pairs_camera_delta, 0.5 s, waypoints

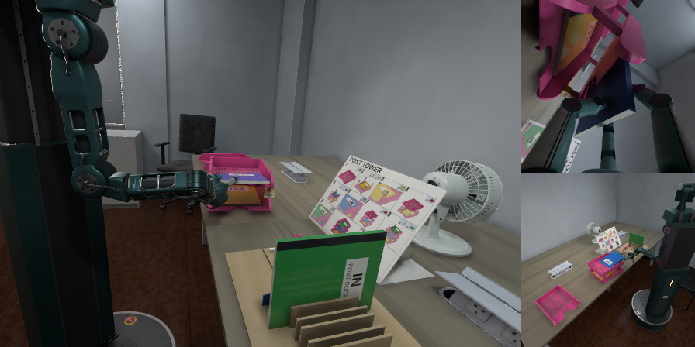R -127 35 995, 24 -26 93, -2 -96 -27, 32, tips 0 -5 149, 31 18 156, -28 16 155. Base. Camera 1211, 7 -96 -27

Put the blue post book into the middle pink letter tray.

position x=-1 y=+19 z=+3 rotation rx=-2.4 ry=-0.5 rz=+2.6 grip=-15 thumb thumb_x=+0 thumb_y=+21 thumb_z=-14 index index_x=-11 index_y=-6 index_z=-3 middle middle_x=+10 middle_y=-6 middle_z=-3
